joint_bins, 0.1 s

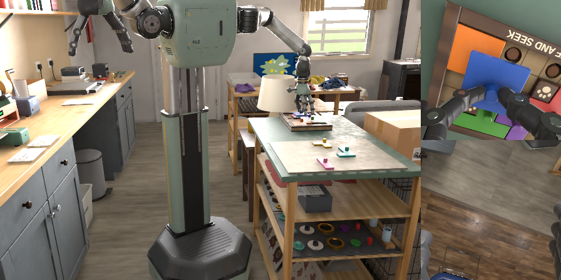R joints -6 140 1 98 -73 47 19, 429 -505 1295, 0 0 -100, 0 100 0, 126, tips 0 -75 145, 23 74 147, 0 74 147, -23 74 147. L joints 83 132 -122 108 -51 -5 51, 62 619 881, 2 0 -100, -98 20 -2, 10, tips 0 16 145, 23 -81 144, 0 -12 147, -23 -78 145. Torso joints 839. Base. Camera 1422 -739 1365, -82 47 -33, 50 86 -2

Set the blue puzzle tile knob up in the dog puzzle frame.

128 129 128 127 128 129 127 255 128 128 128 128 128 128 128 128 128 128 128 128 129 130 121 124 134 129 122 0 128 128 128 128 130 129 128 128 128 128 128 128 126 128 128 128
